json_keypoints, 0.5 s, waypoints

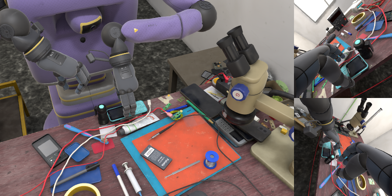R 520 -92 913, -1 0 -100, 54 84 0, 22, tips 16 21 106, 26 59 107, 7 59 107. L 526 44 801, 6 1 -100, -100 -1 -6, 64, tips 17 0 106, 26 -80 107, 7 -80 107. Camera 1108 -126 1413, -66 28 -70, 38 92 0
{"right": {"points": [521.0, -91.7, 1033.0, 509.1, -109.1, 913.1, 531.7, -74.1, 913.0], "thumb": [16.4, 21.4, 106.0], "index": [26.3, 58.7, 106.7], "middle": [7.2, 58.7, 106.7]}, "left": {"points": [518.2, 43.0, 921.2, 483.8, 43.5, 798.7, 567.8, 44.4, 804.1], "thumb": [16.9, -0.2, 105.8], "index": [26.3, -80.0, 106.9], "middle": [7.2, -80.0, 106.9]}}

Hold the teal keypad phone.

{"right": {"points": [520.9, -91.7, 1033.0, 509.1, -109.1, 913.1, 531.7, -74.1, 913.0], "thumb": [16.5, 21.1, 106.0], "index": [26.3, 58.9, 106.8], "middle": [7.2, 58.9, 106.8]}, "left": {"points": [517.8, 49.7, 891.0, 483.7, 49.7, 768.5, 567.9, 49.4, 774.0], "thumb": [17.1, -0.7, 105.6], "index": [26.3, -80.6, 106.9], "middle": [7.2, -79.8, 106.9]}}
